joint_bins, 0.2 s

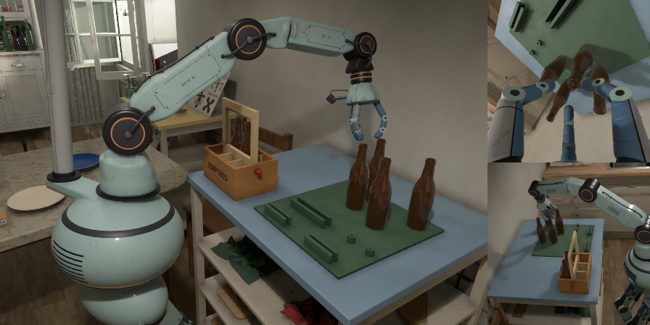R joints 41 45 51 -16 79 -30, 430 -486 247, -22 -26 -94, 97 -17 -18, 49, tips 0 -33 146, 28 16 146, -28 16 146. Torso joints 292. Base. Camera -635 -735 596, 78 49 -39, 53 -85 1

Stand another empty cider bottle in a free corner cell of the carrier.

128 129 130 128 125 129 87 128 128 128 128 128 128 128 128 128 128 128 128 128
